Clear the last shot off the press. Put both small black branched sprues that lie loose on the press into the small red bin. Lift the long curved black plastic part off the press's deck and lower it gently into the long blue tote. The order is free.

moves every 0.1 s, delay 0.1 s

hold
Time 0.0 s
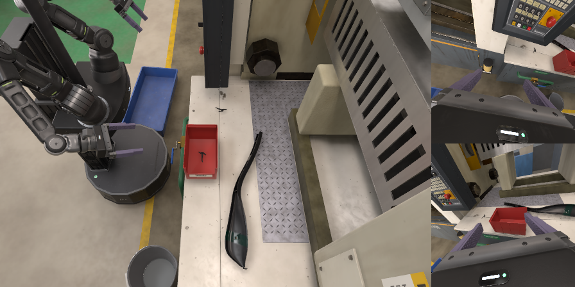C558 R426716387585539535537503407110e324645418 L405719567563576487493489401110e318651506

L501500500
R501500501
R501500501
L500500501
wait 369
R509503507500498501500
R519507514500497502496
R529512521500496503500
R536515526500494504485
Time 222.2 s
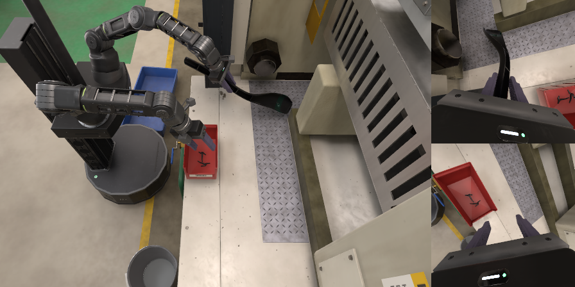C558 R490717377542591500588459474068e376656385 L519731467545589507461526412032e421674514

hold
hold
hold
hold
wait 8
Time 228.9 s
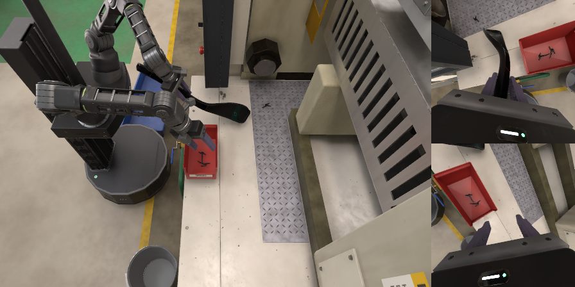C558 R490717377542591500588460474068e376656385 L465731453535592514457530415032e402653517

L475498494
L474499494500499499500
L475499494
L477498494
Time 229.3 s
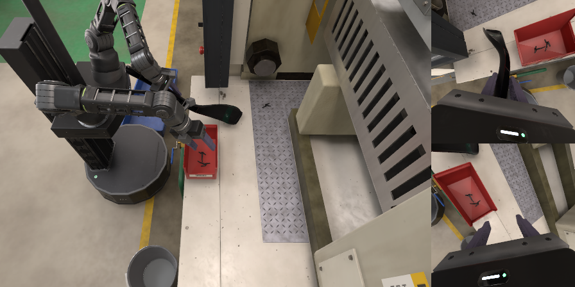C558 R490717377542591500588459474068e376656385 L454732450536592515458530414032e398650517

L482498496500500500500
L493496497e495498495
L505491498e495498493
L506484498499499498500e495497496
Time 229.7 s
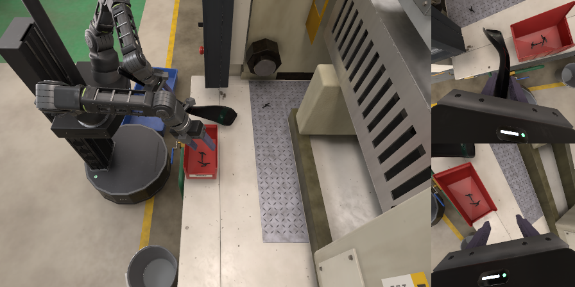C558 R490717377542591500588459474068e377656385 L451730448534593514458529414032e396649515

L502479499498498496500e493496500
L500480500498498496500e493496502
L499484500498499497500e495497502
L499491500e498498501
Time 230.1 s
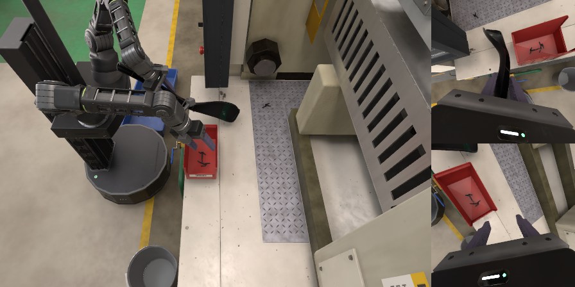C558 R489717377542591500588459474068e376656385 L452722447538592513461528412032e394647516

Le500500499
hold
hold
hold
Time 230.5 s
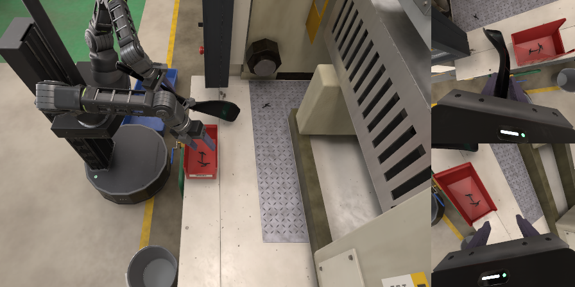C558 R490717377542591500588459474068e377656385 L452722447538592512461528412032e394647516

hold
hold
hold
hold
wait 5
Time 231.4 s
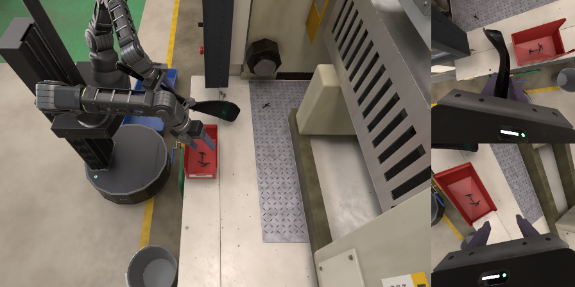C558 R490717377542591500588459474068e377656385 L452722447538592512461528412032e394647516

hold
hold
hold
hold
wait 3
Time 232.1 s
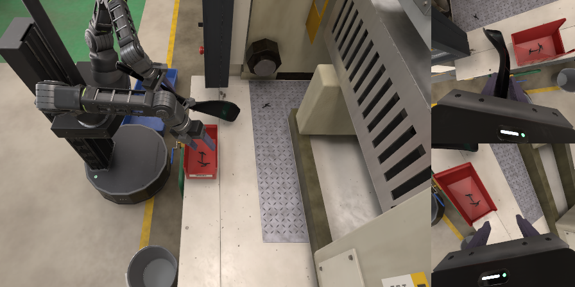C558 R490717377542591500588459474068e377656385 L452722447538592512461528412032e394647516

hold
hold
hold
hold
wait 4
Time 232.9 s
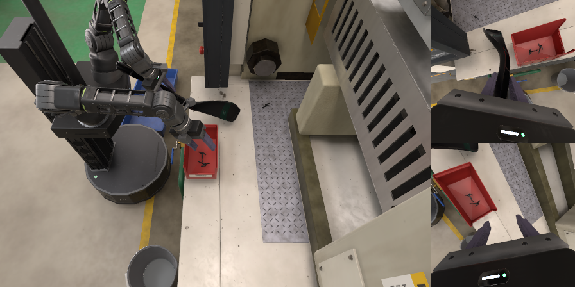C558 R490717377542591500588459474068e377656385 L452722447538592512461528412032e394647516

hold
hold
hold
hold
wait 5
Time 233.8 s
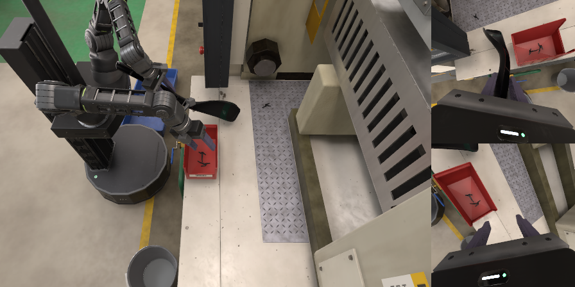C558 R490717377542591500588459474068e377656385 L452722447538592512461528412032e394647516

hold
hold
hold
hold
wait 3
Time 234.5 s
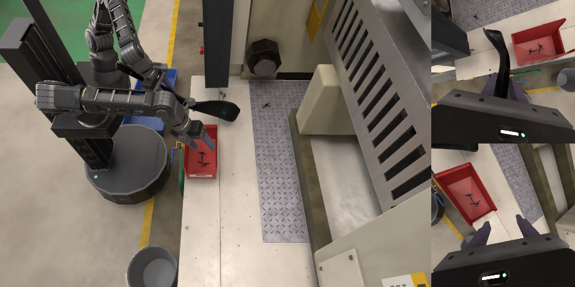C558 R490717377542591500588459474068e377656385 L452722447538592512461528412032e394647516

hold
hold
hold
hold
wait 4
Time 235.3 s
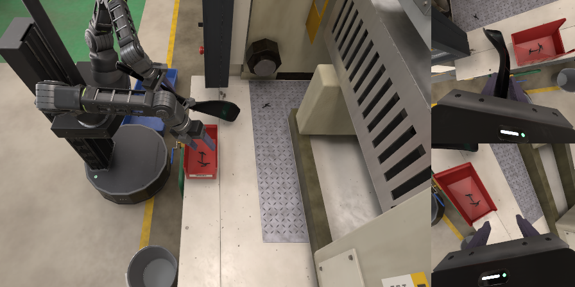C558 R490717377542591500588459474068e377656385 L452722447538592512461528412032e394647516

hold
hold
hold
hold
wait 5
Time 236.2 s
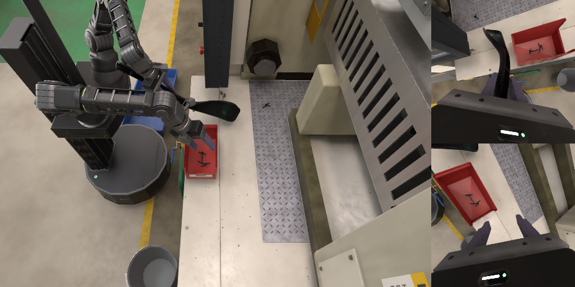C558 R490717377542591500588459474068e377656385 L452722447538592512461528412032e394647516

hold
hold
hold
hold
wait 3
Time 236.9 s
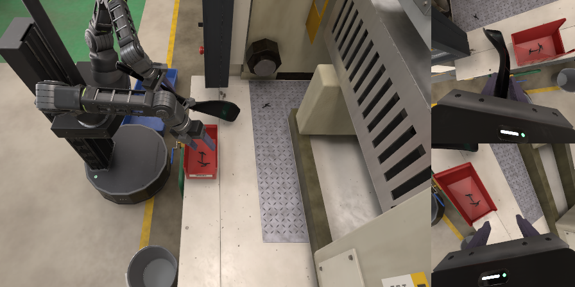C558 R490717377542591500588459474068e377656385 L452722447538592512461528412032e394647516

hold
hold
hold
hold
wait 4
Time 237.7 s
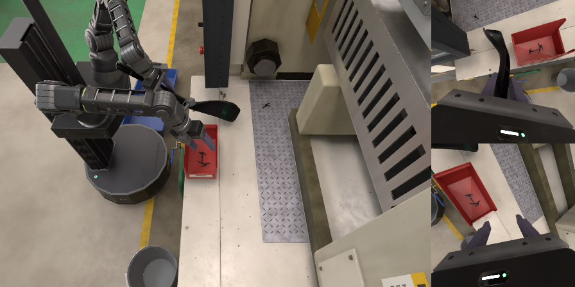C558 R490717377542591500588459474068e377656385 L452722447538592512461528412032e394647516

hold
hold
hold
hold
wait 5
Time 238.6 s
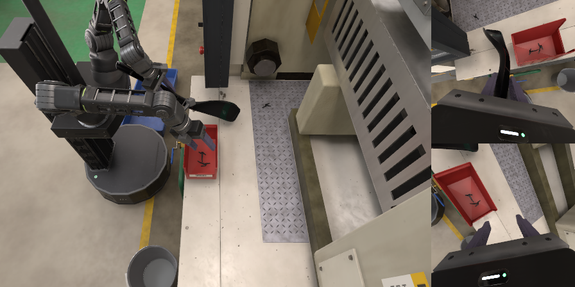C558 R490717377542591500588459474068e377656385 L452722447538592512461528412032e394647516

hold
hold
hold
hold
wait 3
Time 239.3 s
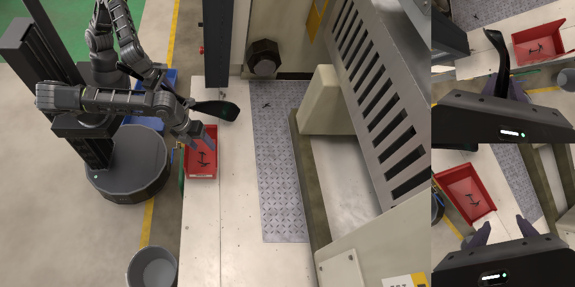C558 R490717377542591500588459474068e377656385 L452722447538592512461528412032e394647516

hold
hold
hold
hold
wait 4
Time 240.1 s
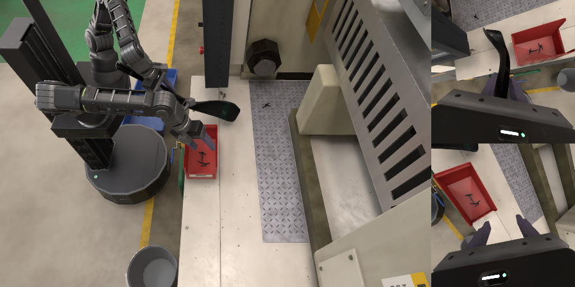C558 R490717377542591500588459474068e377656385 L452722447538592512461528412032e394647516

hold
hold
hold
hold
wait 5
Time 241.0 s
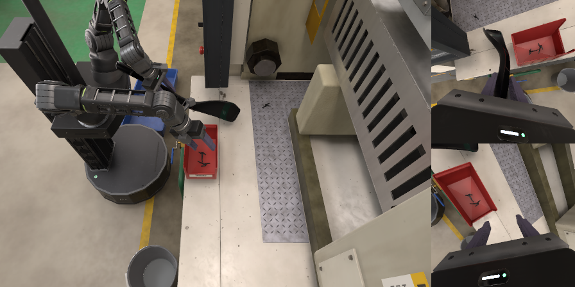C558 R490717377542591500588459474068e377656385 L452722447538592512461528412032e394647516

hold
hold
hold
hold
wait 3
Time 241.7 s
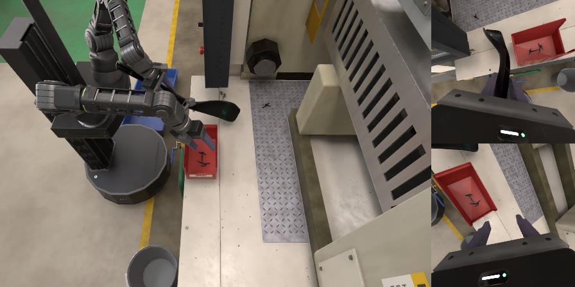C558 R490717377542591500588459474068e377656385 L452722447538592512461528412032e394647516

hold
hold
hold
hold
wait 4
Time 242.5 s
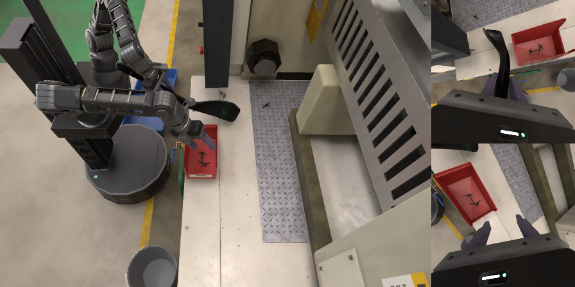C558 R490717377542591500588459474068e377656385 L452722447538592512461528412032e394647516

hold
hold
hold
hold
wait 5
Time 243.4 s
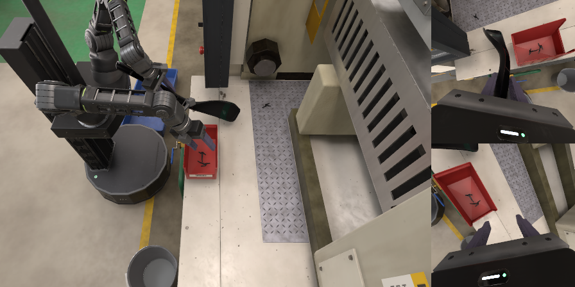C558 R490717377542591500588459474068e377656385 L452722447538592512461528412032e394647516

hold
hold
hold
hold
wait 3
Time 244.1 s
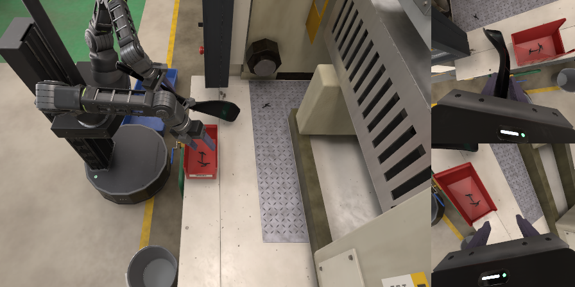C558 R490717377542591500588459474068e377656385 L452722447538592512461528412032e394647516

hold
hold
hold
hold
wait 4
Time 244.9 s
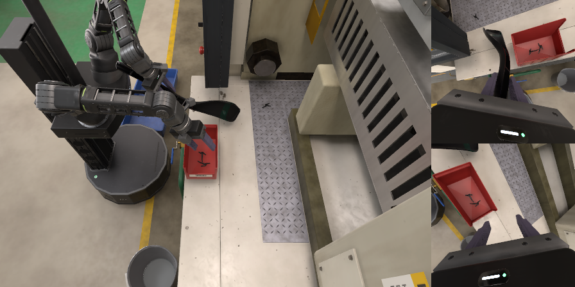C558 R490717377542591500588459474068e377656385 L452722447538592512461528412032e394647516

hold
hold
hold
hold
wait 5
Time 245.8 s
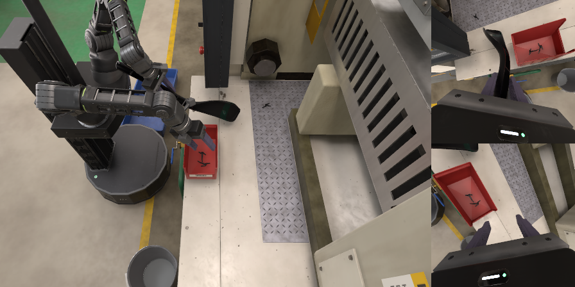C558 R490717377542591500588459474068e377656385 L452722447538592512461528412032e394647516

hold
hold
hold
hold
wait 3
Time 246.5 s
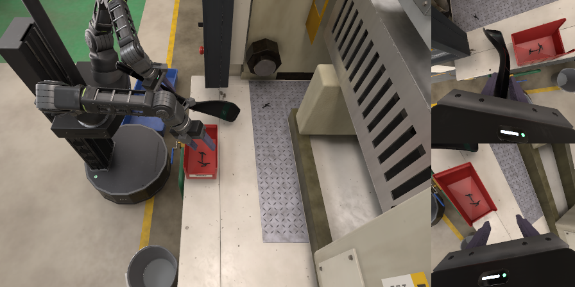C558 R490717377542591500588459474068e377656385 L452722447538592512461528412032e394647516

hold
hold
hold
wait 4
L509502504500500498500
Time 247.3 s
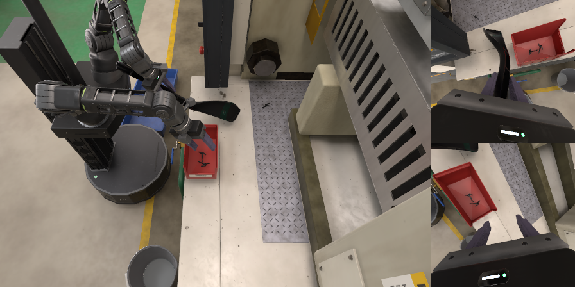C558 R490717377542591500588459474068e377656385 L452722447538592512461528412032e394647516

L520506507501500497500
L533510510501499496500
L542512511500498495500
L548511512500495495500
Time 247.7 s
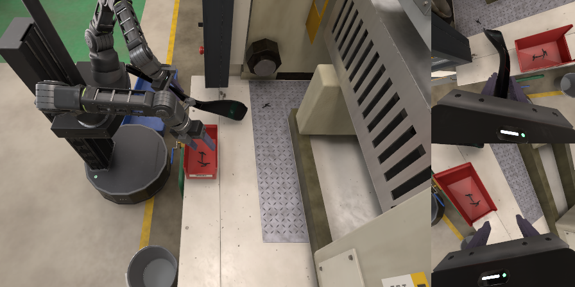C558 R490717377542591500588459474068e377656385 L466727450541590513464530412032e398651515

L550510510500494496500
L550510510500493496500
L549510510500493495500
L548510510500492495500
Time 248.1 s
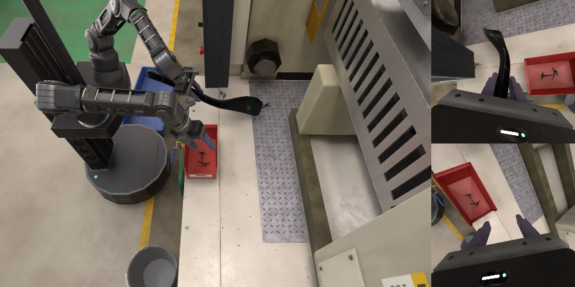C558 R490717377542591500588459474068e376656385 L488732454543588518475531408032e408660509

L545509509500493495500
L535506507500494496500
L523502504500496497500
L511499502
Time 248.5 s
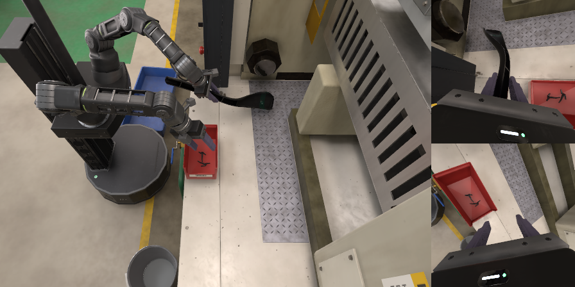C558 R490717377542591500588459474068e376656385 L504736457544587522484532406032e415671503

hold
hold
L499498501
hold
hold
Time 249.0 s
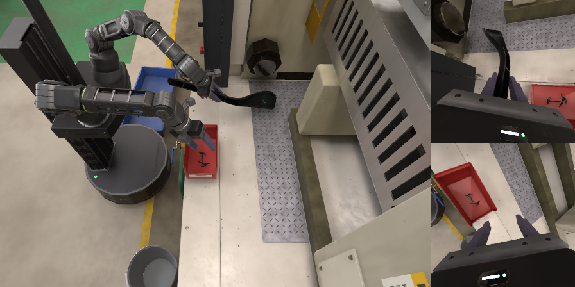C558 R490717377542591500588459474068e376656385 L505736457545587522484532406032e415672503

hold
hold
hold
hold
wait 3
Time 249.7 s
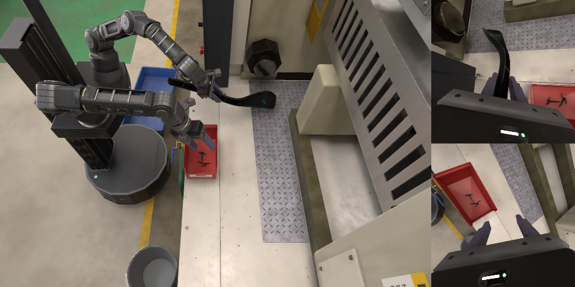C558 R490717377542591500588459474068e376656385 L505736457545587522484532406032e415672503

hold
hold
hold
hold
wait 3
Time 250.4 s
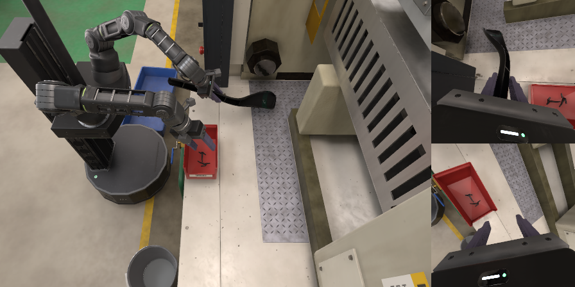C558 R490717377542591500588459474068e376656385 L505736457545587522484532406032e415672503

hold
hold
hold
hold
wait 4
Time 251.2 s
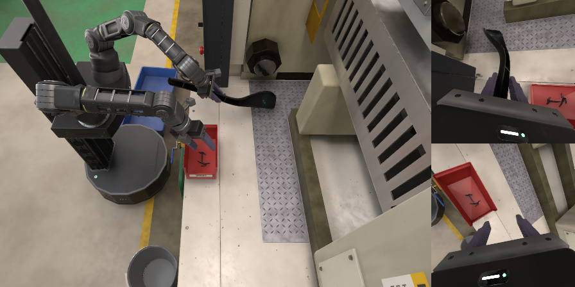C558 R490717377542591500588459474068e376656385 L505736457545587522484532406032e415672503

hold
hold
hold
hold
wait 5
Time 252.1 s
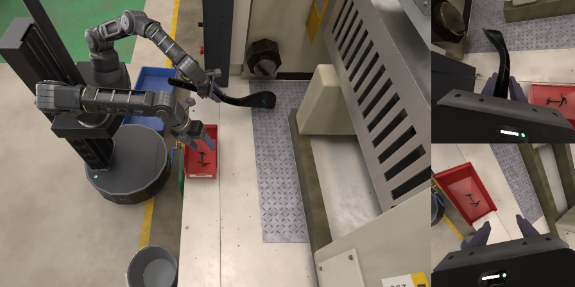C558 R490717377542591500588459474068e376656385 L505736457545587522484532406032e415672503

hold
hold
hold
hold
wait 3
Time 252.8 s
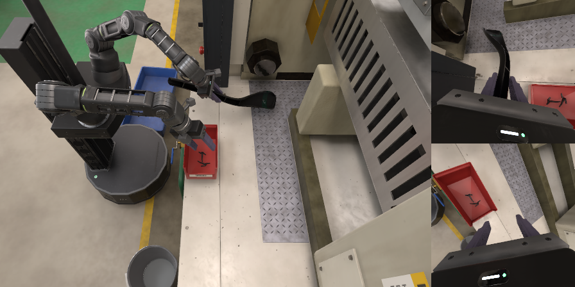C558 R490717377542591500588459474068e376656385 L505736457545587522484532406032e415672503

hold
hold
hold
hold
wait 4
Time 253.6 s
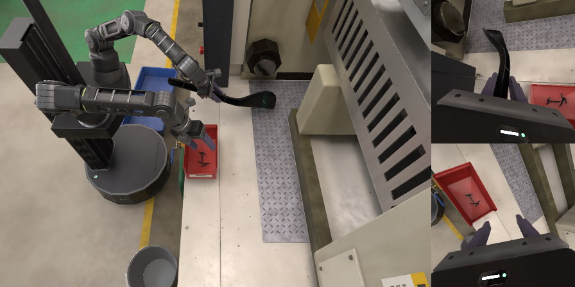C558 R490717377542591500588459474068e376656385 L505736457545587522484532406032e415672503

hold
hold
hold
hold
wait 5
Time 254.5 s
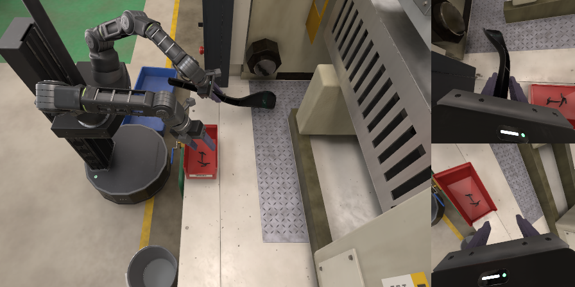C558 R490717377542591500588459474068e376656385 L505736457545587522484532406032e415672503

hold
hold
hold
hold
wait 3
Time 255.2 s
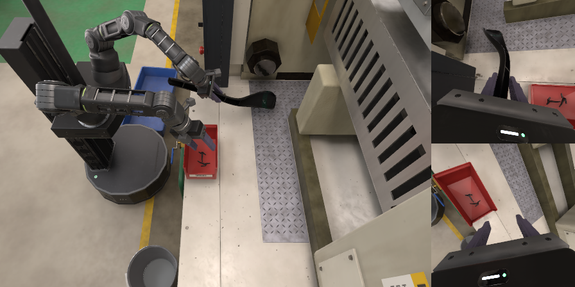C558 R490717377542591500588459474068e376656385 L505736457545587522484532406032e415672503

hold
hold
hold
hold
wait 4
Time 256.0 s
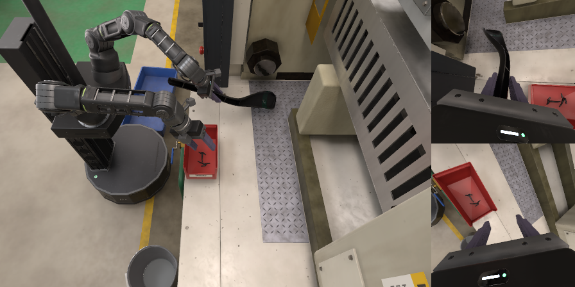C558 R490717377542591500588459474068e376656385 L505736457545587522484532406032e415672503

hold
hold
hold
hold
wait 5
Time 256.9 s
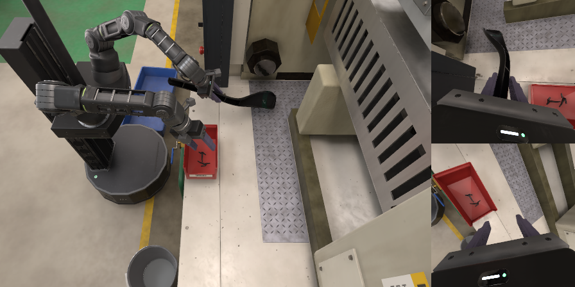C558 R490717377542591500588459474068e376656385 L505736457545587522484532406032e415672503

hold
hold
hold
hold
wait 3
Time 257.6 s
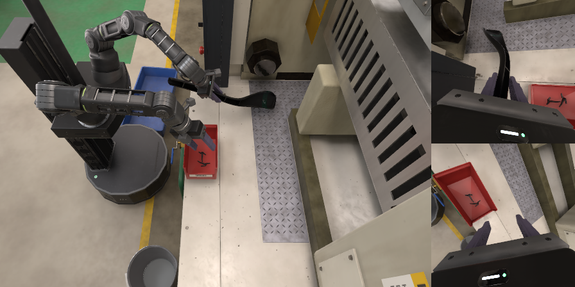C558 R490717377542591500588459474068e376656385 L505736457545587522484532406032e415672503

hold
hold
hold
hold
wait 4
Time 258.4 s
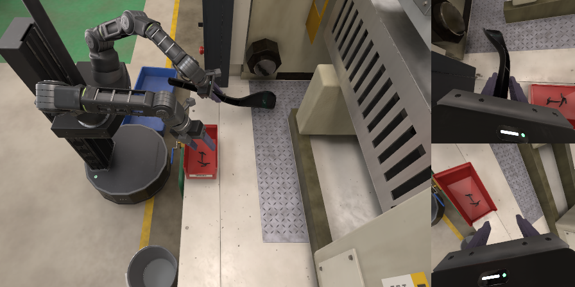C558 R490717377542591500588459474068e376656385 L505736457545587522484532406032e415672503

hold
hold
hold
hold
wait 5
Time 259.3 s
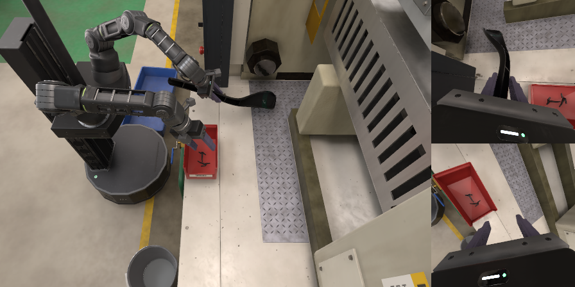C558 R490717377542591500588459474068e376656385 L505736457545587522484532406032e415672503

hold
L499504501
L499510501
L500512502
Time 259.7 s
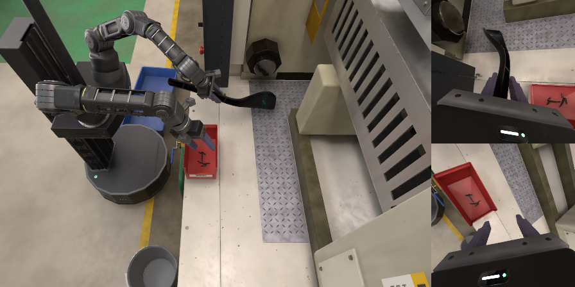C558 R490717377542591500588459474068e376656385 L505738457545587522484532407032e415672503

L499511501
L495509500500499499500
L491505499
L487501498500499499500e494493498
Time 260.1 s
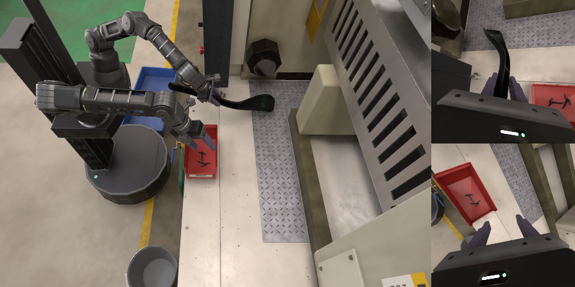C558 R490717377542591500588459474068e376656385 L503743456545586522485532406032e415672503

L484499498500499500500e493492498
L482499497500498500500e494492498
L481498496
L479498494500498501500
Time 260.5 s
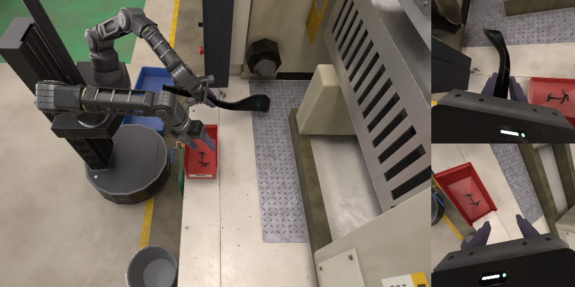C558 R490717377542591500588459474068e376655385 L496743455545586523488532406032e412668503

L478499493500498500500
L477499493500498500500
L478498493500498500500
L478499493500498500500
